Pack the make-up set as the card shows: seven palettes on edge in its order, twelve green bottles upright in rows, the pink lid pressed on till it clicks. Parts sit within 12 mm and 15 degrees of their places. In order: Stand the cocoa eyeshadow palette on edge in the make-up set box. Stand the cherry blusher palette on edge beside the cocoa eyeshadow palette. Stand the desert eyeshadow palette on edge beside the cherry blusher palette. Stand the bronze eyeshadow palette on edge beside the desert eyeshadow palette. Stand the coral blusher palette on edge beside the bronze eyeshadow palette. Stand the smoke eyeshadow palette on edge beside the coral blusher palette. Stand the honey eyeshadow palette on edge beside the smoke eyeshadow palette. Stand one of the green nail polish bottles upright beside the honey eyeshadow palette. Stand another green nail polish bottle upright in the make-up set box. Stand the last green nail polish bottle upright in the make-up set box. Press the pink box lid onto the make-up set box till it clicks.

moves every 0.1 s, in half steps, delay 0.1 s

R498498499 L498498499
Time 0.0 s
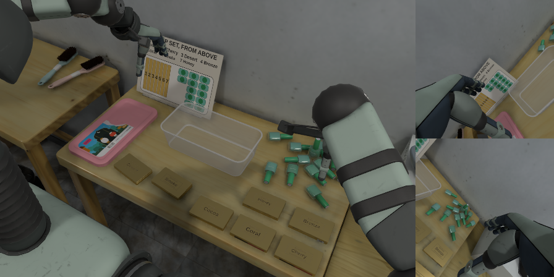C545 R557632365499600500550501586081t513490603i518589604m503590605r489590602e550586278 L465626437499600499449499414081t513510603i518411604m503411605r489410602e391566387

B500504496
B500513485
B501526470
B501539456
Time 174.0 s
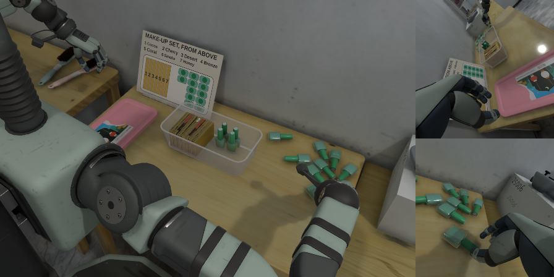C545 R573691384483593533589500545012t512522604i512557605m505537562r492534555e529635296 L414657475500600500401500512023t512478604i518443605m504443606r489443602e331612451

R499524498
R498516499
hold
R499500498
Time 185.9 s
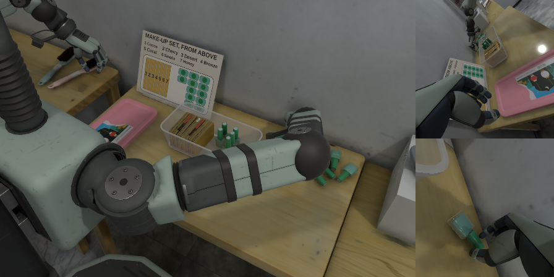C545 R559697446509599514501486599013t513521605i513557606m506537562r492534555e540618355 L414657475500600500401500512023t512478604i518443605m504443606r489443602e331612451

hold
Rt500504500i500495499
Rt500505500i500493500
Ri500494500
Rt500505500i500495500
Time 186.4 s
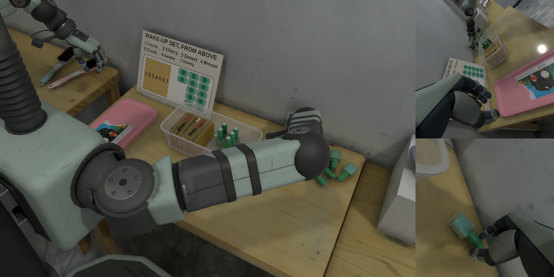C545 R559697446509599513501486599009t512523605i513554606m506537562r492534555e540618355 L413657475500600500401500512023t512478604i518443605m504443606r489443602e331612451

Rt500505500i500493500
Rt500501499i500497499
Rm500500499
Rr500500499
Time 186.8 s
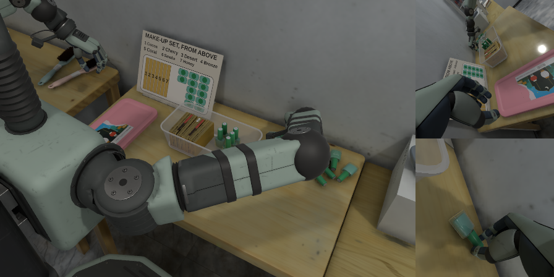C545 R559697446509599513501486599006t512525605i513550607m506537562r492534555e540618355 L413657475500600500401500512023t512478604i518443605m504443606r489443602e331612451

hold
hold
hold
R496484499493500510500
R491466502485498521500
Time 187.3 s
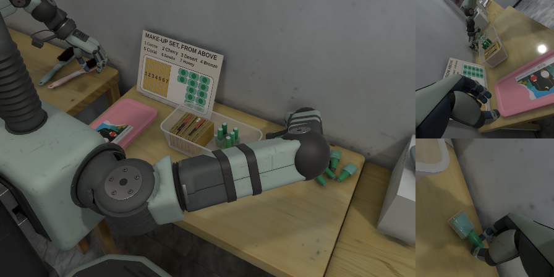C545 R559697446509599513501486599006t512524604i513550605m506537561r492534554e540618355 L414657475500600500401500512023t512478604i518443605m504443606r489443602e331612451

R484454504484498525500
R477456499486500527500
R471460500491500529500
R469468499494500525500
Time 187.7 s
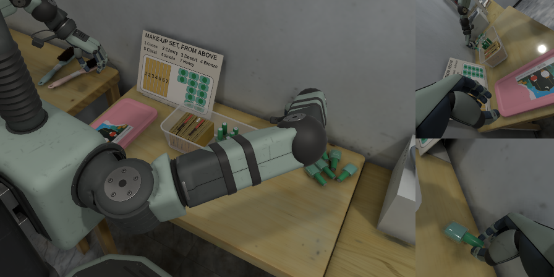C545 R556689446491600503501498600006t512524604i513550605m506537561r492534554e538613359 L414657475500600500401500512023t512478604i518443605m504443606r489443602e331612451

R480482498497500516500
hold
hold
R499500498
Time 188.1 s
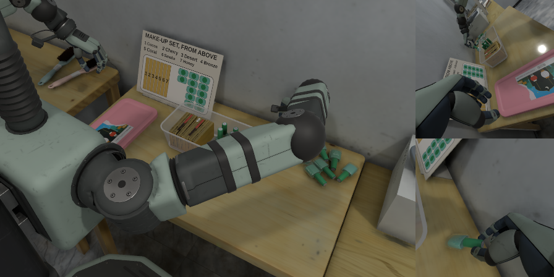C545 R551685446479598500502500600006t512524604i513550605m506537561r492534554e538612360 L414657475500600500401500512023t512478604i518443605m504443606r489443602e331612451

Rt501504499i500497499
R499498498t501509499i501493498m500500499r500500499
R499490498t502513497i502488496m500500497r500500498
R499464498t502514496i503486495
R499436498501496498500t502514496m500500497r500500498
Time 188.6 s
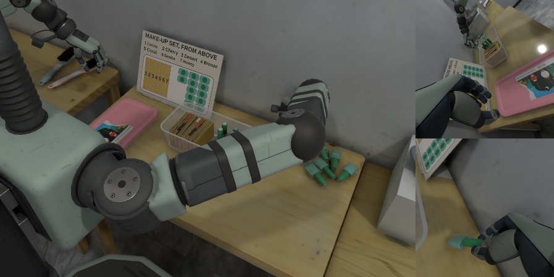C545 R551684446479598500502500600004t512526604i513549605m506537560r492534553e538611360 L414657475500600500401500512023t512478604i518443605m504443606r489443602e331612451

R497420497507480490500i502486495m500500497r500500498
R493418496512464481500r500500498
R483424488513458477500m500500497r500500498e493462481
R465434479512456474500e497466470
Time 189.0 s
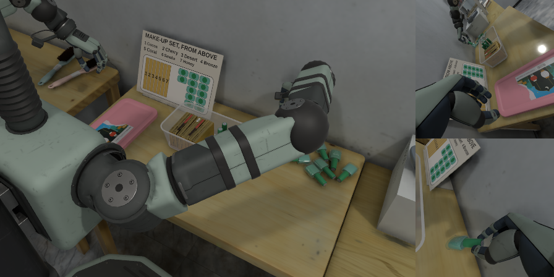C545 R551669446486599502487496599004t513527604i514549605m506537556r492534551e536603357 L414657475500600500401500512023t512478604i518443605m504443606r489443602e331612451

R438456463512456474500m500500498r500500498
R416480447514454475500
R405492440513454477500m500501498r500501498
R403494440513456477500
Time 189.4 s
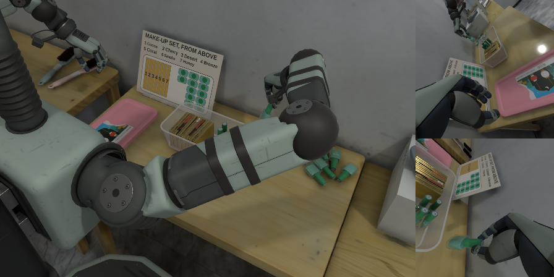C545 R539660439504599511454492588004t513526604i513549605m506537554r492534549e537596346 L414657475500600500401500512023t512478604i518443605m504443606r489443602e331612451

R405496442513456477500
R407496443511456476500
R416504447511456476500r500501499
R428510455511458476500
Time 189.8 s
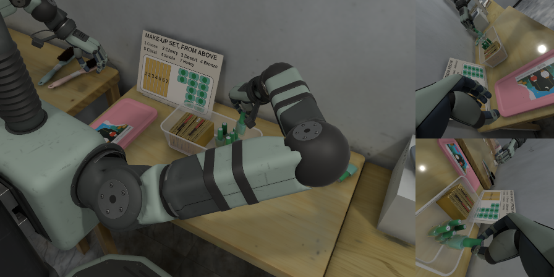C545 R518658427516596524426495568004t513526604i513549605m506538553r492535547e536594333 L414657475500600500401500512023t512478604i518443605m504443606r489443602e331612451

R458508473508474486500e502508486
hold
R501500498499498502500
hold
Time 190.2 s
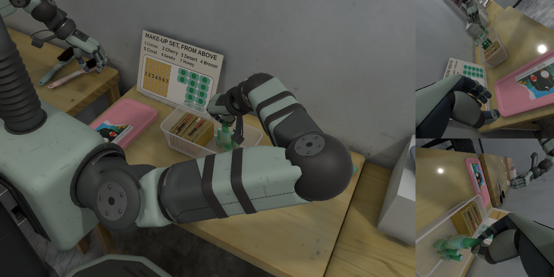C545 R509660421521592534414500551004t513526604i513549605m506538553r492536547e536595329 L413657475500600500401500512023t512478604i518443605m504443606r489443602e331612451

hold
R499502498504488501500
R501508496508474502500
R501524496508476502500
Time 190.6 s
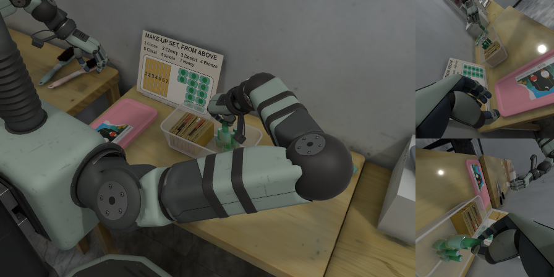C545 R509660421518592535412499548004t513526604i513549605m506538553r492536547e536596329 L413657475500600500401500512023t512478604i518443605m504443606r489443602e331612451

R501538498504484501500
R499548498502492501500
R499552498
R501552498
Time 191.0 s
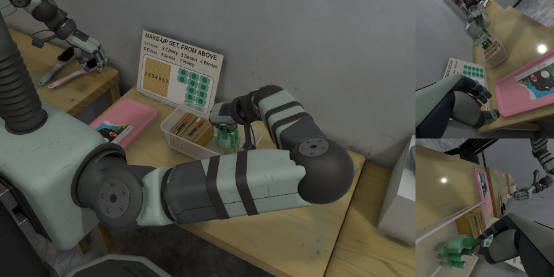C545 R509667421512591541407496536004t513526604i513549605m506538553r492536547e538599330 L414657475500600500401500512023t512478604i518443605m504443606r489443602e331612451

R500550500
R499542504
R500530506
R499520504
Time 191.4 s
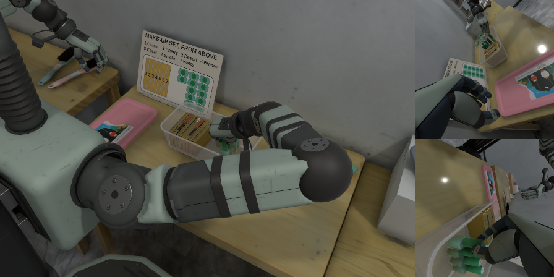C545 R509678422512590541407496536004t513526604i513549605m506538553r492536547e539603334 L414657475500600500401500512023t512478604i518443605m504443606r489443602e331612451

R498512499
R500504500
hold
R499500498
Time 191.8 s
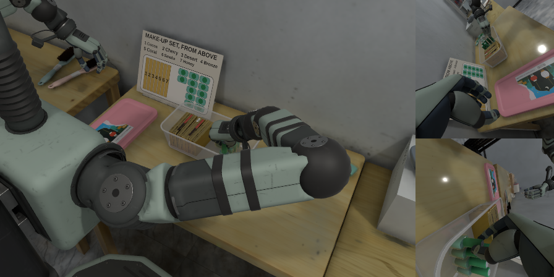C545 R509682423512590541407496536004t513526604i513549605m506538553r492536547e540604336 L414657475500600500401500512023t512478604i518443605m504443606r489443602e331612451

hold
Rt501511497i502489496
Rt500504499i500496499
Rt500499500i500501500
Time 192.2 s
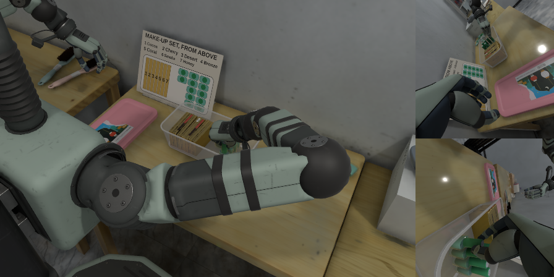C545 R509682423512590541407496536005t513526604i513549605m506538553r492536547e540604336 L414657475500600500401500512023t512478604i518443605m504443606r489443602e331612451

hold
Rt500499500i500501500
Ri500501500
Rt501497500i500503500
Rt501494500i500507500m500499502r500499503
Rt500495500i499506500m500499503r500498505
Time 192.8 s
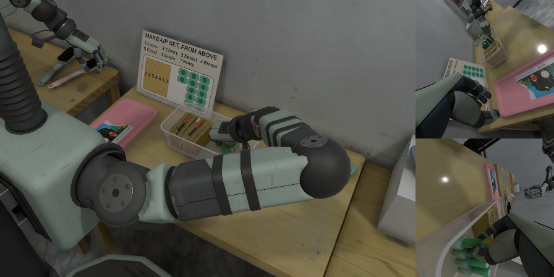C545 R509682423512590541407496536008t512524605i513551606m506538553r492536547e540604336 L414657475500600500401500512023t512478604i518443605m504443606r489443602e331612451

Rt500498500m500499506r500498507
Rt500502500m500499506
Rm500498504r500500504
R501494498m499499503
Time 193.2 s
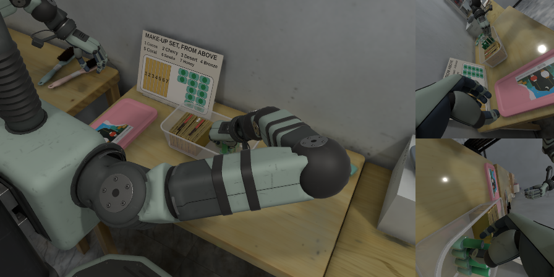C545 R509682423512590541407496536015t513520605i512558606m506537558r492534553e540604336 L414657475500600500401500512023t512478604i518443605m504443606r489443602e331612451

R501476498m499500502
R502458499500504500500e496490486
R519452499497522503500m500501501e497494474
R542456498494542507500m500501501
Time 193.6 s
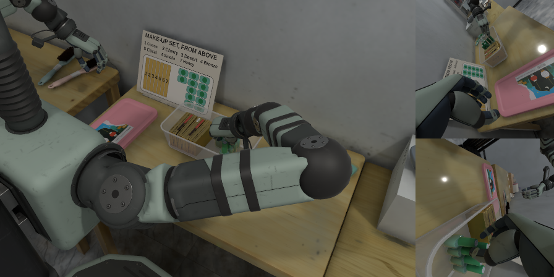C545 R509677423513590541407496537012t513522605i512558606m505536561r492534555e539603334 L414657475500600500401500512023t512478604i518443605m504443606r489443602e331612451

R570474498493550508500m500501501
R592496500493552508500
R602506501494552507500
R602506500492552506500
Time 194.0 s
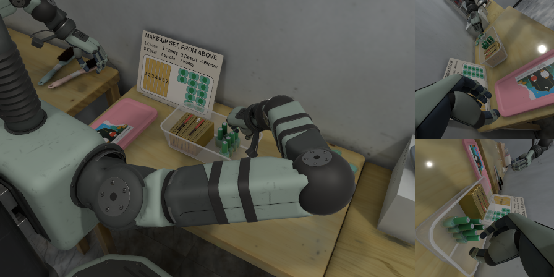C545 R523672423520593530426494567013t513522605i512558606m505537562r492534555e539603328 L413657475500600500401500512023t512478604i518443605m504443606r489443602e331612451

R601504499491552508500
R596508500493552508500
R580526499494552507500
R559544499494552507500
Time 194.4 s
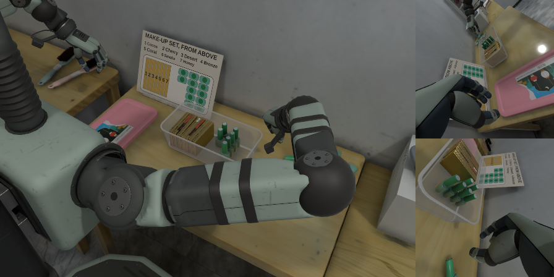C545 R546674423523596516457495590013t513522605i512558606m505537562r492534555e539604329 L414657475500600500401500512023t512478604i518443605m504443606r489443602e331612451

R531560501494552507500
R510562501494548507500
R500540500497530503500e505516526
hold
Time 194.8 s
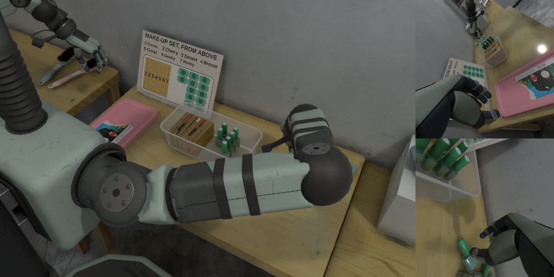C545 R554686423521598502494499600013t513522605i512558606m505537562r492534555e540606335 L414657475500600500401500512023t512478604i518443605m504443606r489443602e331612451

hold
hold
R501514502500504500500
R504528507498506499500
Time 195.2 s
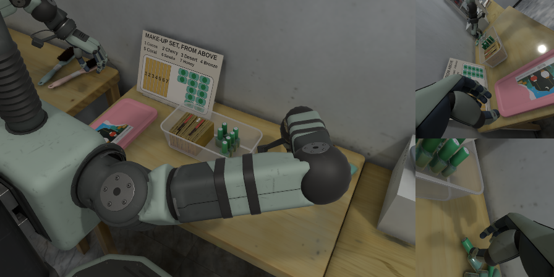C545 R554688423521598501499500600013t513522605i512558606m505537562r492534555e540607336 L414657475500600500401500512023t512478604i518443605m504443606r489443602e331612451

R504532507498506499500
R503530505
R500526500
R501520498
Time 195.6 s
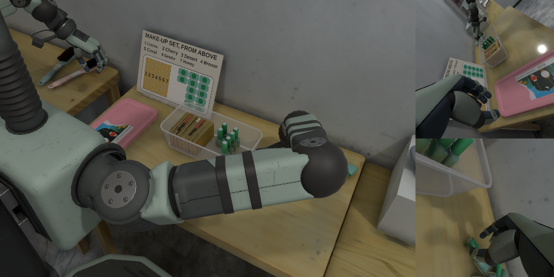C545 R555694424521598499503501600013t513522605i512558606m505537562r492534555e541609340 L414657475500600500401500512023t512478604i518443605m504443606r489443602e331612451

R501512498
hold
R499500498500502500500
hold
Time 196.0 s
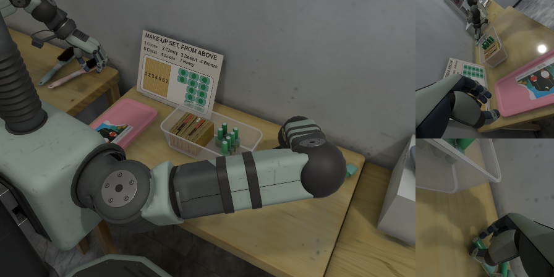C545 R555697424521598499503500600013t513522605i512557606m505537562r492534555e541610341 L414657475500600500401500512023t512478604i518443605m504443606r489443602e331612451

hold
Rt500502500i501496500
Rt500505500i501493500
hold
Rt500505500i501492500
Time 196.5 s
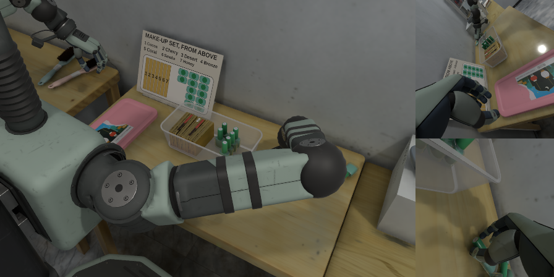C545 R555697424521598499504500600010t513523605i513556606m505537562r492534555e541610341 L414657475500600500401500512023t512478604i518443605m504443606r489443602e331612451

Rt500505500i501492500
Rt499501500i500495499
hold
Rt500501499m500500499r500500499
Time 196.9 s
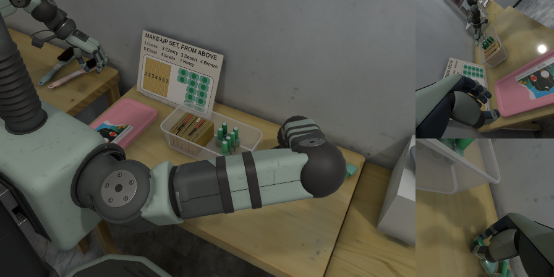C545 R555697424521598499504500600005t513526605i513551607m505537562r492534555e541610341 L413657475500600500401500512023t512478604i518443605m504443606r489443602e331612451

hold
Ri500498499
hold
R501498498501500498500
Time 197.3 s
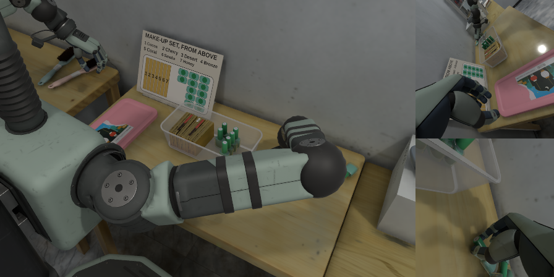C545 R555697424521598499504500600006t513526605i513551606m505537561r492534554e541610341 L414657475500600500401500512023t512478604i518443605m504443606r489443602e331612451

R502484499500500487500
R507466498499500475500
R511458499500498466500
R518458497498500464500
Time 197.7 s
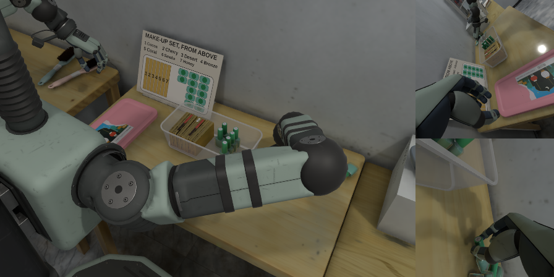C545 R557693424533594499504500600006t513526605i513550606m505537561r492534554e541608341 L414657475500600500401500512023t512478604i518443605m504443606r489443602e331612451

R526464497498500464500e497488503
R530470498497500468500
R520484498498500480500
R507494498500500492500
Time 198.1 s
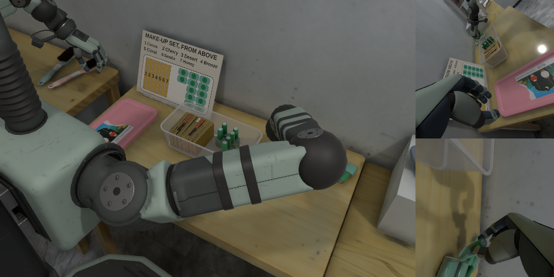C545 R563685424555584497504501600005t513526605i513550606m505537561r492534554e540605341 L414657475500600500401500512023t512478604i518443605m504443606r489443602e331612451

hold
hold
hold
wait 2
R501502498
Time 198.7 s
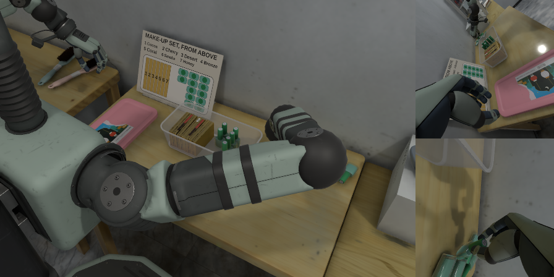C545 R563685424556583497504500600005t513526605i513550606m505537561r492534554e540605341 L414657475500600500401500512023t512478604i518443605m504443606r489443602e331612451

hold
R501500498
hold
hold
R501496498t501507498i501495498m500500499r500500499
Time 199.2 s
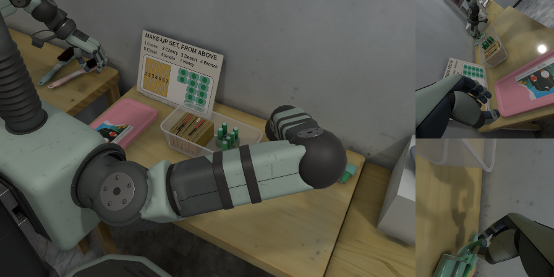C545 R563686424556583497504501600005t513526605i513550606m505537561r492534554e540605341 L414657475500600500401500512023t512478604i518443605m504443606r489443602e331612451

R501490498t501508498i501494498m500500497r500500498
R499464498
R498436499499498502500m500500497r500500498
R499424498495484509500m500500497r500500498
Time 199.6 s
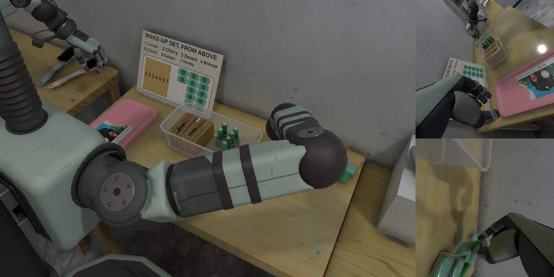C545 R563682424556583497504501600004t513527604i513550605m505537559r492534553e539603340 L414657475500600500401500512023t512478604i518443605m504443606r489443602e331612451

R497424497490470518500r500500498
R489424495489462522500
R475430493489460522500t501508498i501493498m500500498r500501498
R442452491487462521500t500509498i501492498m500500498e493486489
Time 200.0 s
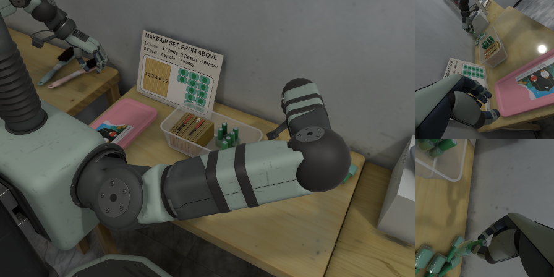C545 R562666424547588503484505599004t513527604i513550605m505537556r492534550e537597334 L414657475500600500401500512023t512478604i518443605m504443606r489443602e331612451

R412476488487462521500t501510497i502490497m500500498r500501498
R400490486487462521500t501511496i502489496m500500498
R397494488489462522500t501513496i502488496r500501498
R397496488489462524500t501514495i502486495m500501499
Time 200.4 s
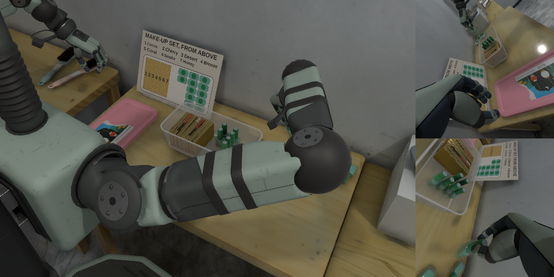C545 R545660422531595506455509589003t513528604i514549606m505537554r492535548e536594331 L414657475500600500401500512023t512478604i518443605m504443606r489443602e331612451

R397494488487460523500i502487495
R397494488487460521500
R399496488489462522500
R409504489489462522500
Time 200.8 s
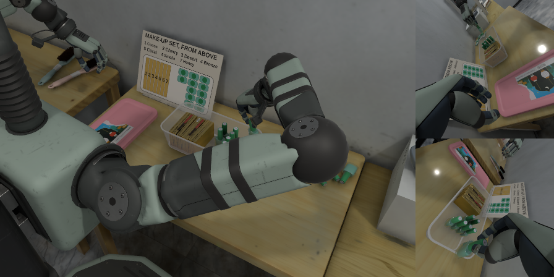C545 R522659419514599504430507571003t513528604i514549605m505538553r492536547e535592334 L414657475500600500401500512023t512478604i518443605m504443606r489443602e331612451

R428510491489464522500
R458508494494478513500t502511496i501489496m500500499
R487502496496492505500t502510497i501490497
R499498498499498502500t501506498i500494498
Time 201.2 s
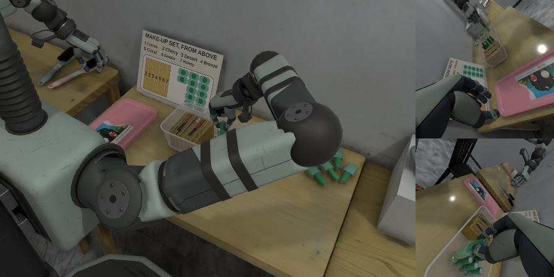C545 R507660418500600499415501552003t513528604i514549605m505538553r492536547e534591341 L414657475500600500401500512023t512478604i518443605m504443606r489443602e331612451

R501498498m500499501r500500501
hold
Ri501494498m500499502
R501500498
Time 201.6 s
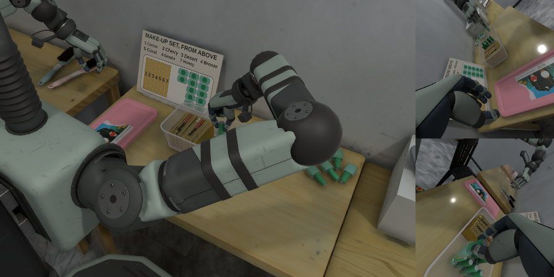C545 R506660417499600498414500551004t514527604i513550606m505537553r492536548e534591341 L414657475500600500401500512023t512478604i518443605m504443606r489443602e331612451

hold
R499502498502500501500
R499514496507494506500
R502528494509488511500
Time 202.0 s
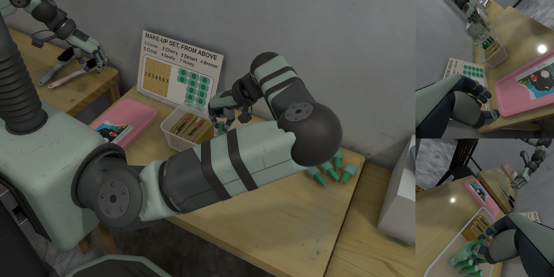C545 R506660417498600499414499551003t514527604i513550605m505537554r492536548e535592341 L413657475500600500401500512023t512478604i518443605m504443606r489443602e331612451

R502538494506490508500
R501544496
R499546498e509522513
R498546499e508522515
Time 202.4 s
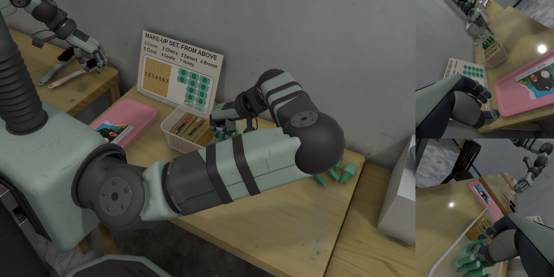C545 R506669417493600502411493546003t514527604i513550605m505537554r492536548e537596341 L414657475500600500401500512023t512478604i518443605m504443606r489443602e331612451

R500544500e508522515
R501544498
R499536502
R499528504
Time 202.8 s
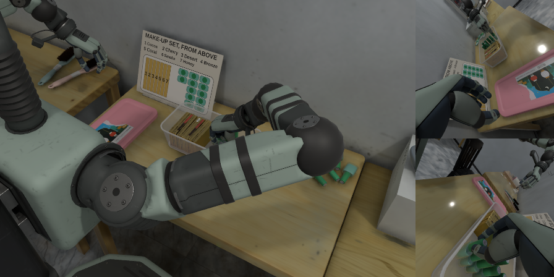C545 R506679417493600502411493546003t514527604i513550605m505537554r492536548e538601344 L414657475500600500401500512023t512478604i518443605m504443606r489443602e331612451

R499518504
R498512499
hold
hold
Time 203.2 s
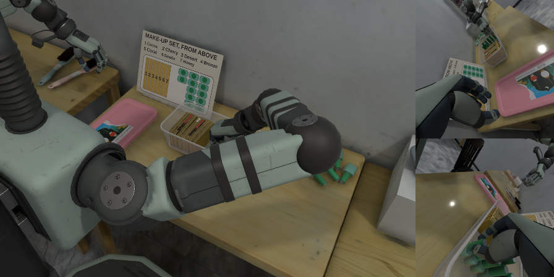C545 R506683418493600503411493546003t514527604i513550605m505537554r492536548e539603346 L414657475500600500401500512023t512478604i518443605m504443606r489443602e331612451

R501500498i501493498
Ri501494498r500500501
Rt501504499i501496499
Rt500501500i500499500r499500500
Rt500499500i500501500r500500499
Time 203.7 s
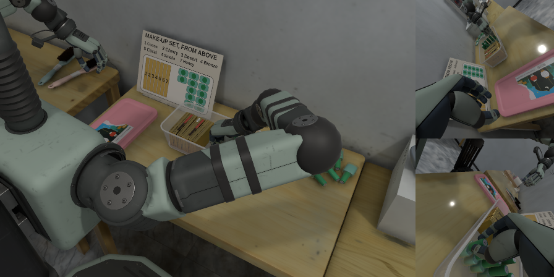C545 R506683418493600503411493546005t514527604i513551606m505537554r491536548e539603346 L414657475500600500401500512023t512478604i518443605m504443606r489443602e331612451

hold
Rt500499500i500501500
Rt500499500
Rt500496500i499503500
Rt500496500i499504500
Ri499504500m500500501r500500501
Ri500503500m500499503r500499504
